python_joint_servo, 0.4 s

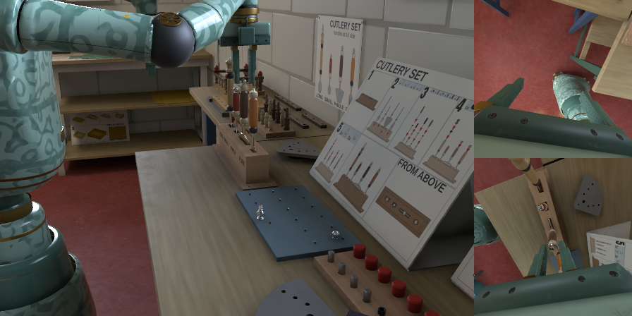R joints 86 13 -58 73 128 -148 -154, 569 -90 219, 1 1 -100, 100 -6 1, 23. L joints 135 69 -127 127 -111 97 -157, 387 317 190, 0 0 -100, 0 -100 0, 110. Torso joints 297. Base. Camera 295 -1134 402, 22 92 -33, 97 -24 -1
right.servo_j([1.506, 0.227, -1.013, 1.282, 2.233, -2.578, -2.688])
right.gripper.move(0.023)
left.servo_j([2.365, 1.213, -2.223, 2.215, -1.941, 1.692, -2.735])
left.gripper.move(0.110)
torso.move(0.297)
base.move(0.000, 0.000, 0.000)

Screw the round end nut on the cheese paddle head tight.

right.servo_j([1.521, 0.230, -1.037, 1.277, 2.232, -2.548, -2.617])
right.gripper.move(0.000)
